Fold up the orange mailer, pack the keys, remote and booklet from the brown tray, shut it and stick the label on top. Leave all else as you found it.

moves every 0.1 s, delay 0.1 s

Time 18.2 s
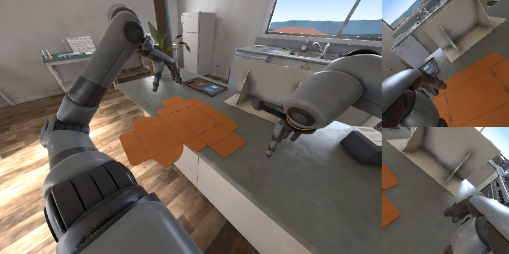C540 R568574316500600500570500572096t517487622i529606624m506607625r482607621e608533229 L476548373501600500430500428096t517513622i529394623m506393625r482393621e409562314 E545540

hold
R500499500 L500498500
R500495500e500495500 L500495500e500495500
R500490500e500490500 L500490500e500490500
R500486500e500485500 L500486499e500486500
R500482499e500482500 L500482499e500483500
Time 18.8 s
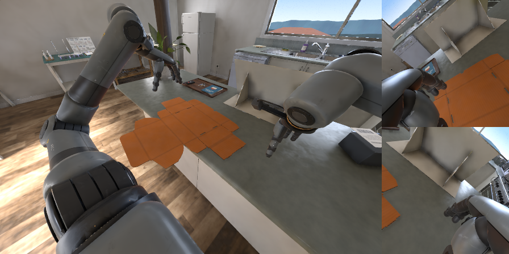C540 R568574316500600500570500572096t517487622i529606624m506607625r482607621e608534229 L476548373501600500430500428096t517513622i529394623m506393625r482393621e409563314 E545540

R500477499e500479500 L500478499e500479500
R500474500e500477500 L500474500e501475501
R500474500e499476500 L500473500e501475501
R500478500e500479500 L500478500e500478501
R500480500e500480500 L500480500e500480500
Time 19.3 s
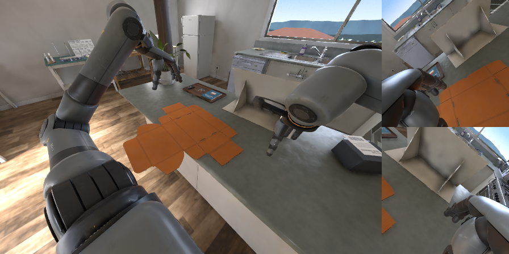C540 R568572316500600500570500572096t517487622i529606624m506607625r482607621e608533229 L476546373501600500430500428096t517513622i529394623m506393625r482393621e409562315 E545540

R500480500e500480500 L500480500e500480500
R500481500e500481500 L500481500e500481500
R500482499e500481500 L500482499e500482500
R500482499e500481500 L500482499e500482500
R500482500e500482500 L500481500e500481500
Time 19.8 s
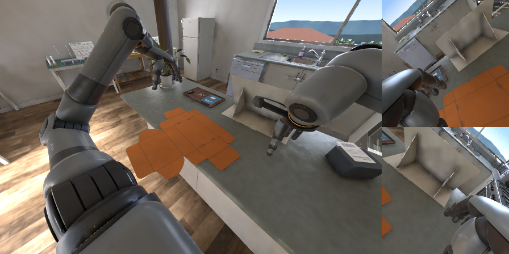C540 R568572316500600500570500572096t517487622i529606624m506607625r482607621e608533229 L476547373501600500430500428096t517513622i529394623m506393625r482393621e409562315 E545540

R500481500e500482500 L500481500e500481500
R500481500e500482500 L500482500e500482500
R500482500e500482500 L500482500e500482500
R500482500e500482500 L500481500e500482500
R500482500e500482500 L500482499e500482500
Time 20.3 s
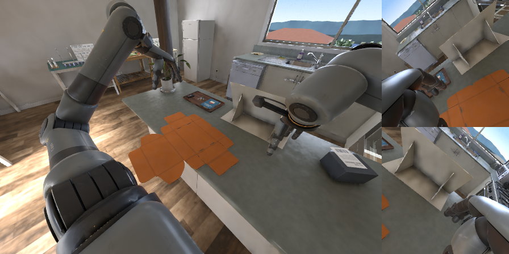C540 R568572316500600500570500572096t517487622i529606624m506607625r482607621e607533229 L476546373501600500430500428096t517513622i529394623m506393625r482393621e409562315 E545540

R500482500e500482500 L500483500e500482500
R500483499e500482500 L500483500e500482500
R500482499e500482500 L500481500e500482500
R501481500e500482500 L500481499e500481500
R500482500e500482500 L500482499e500482500
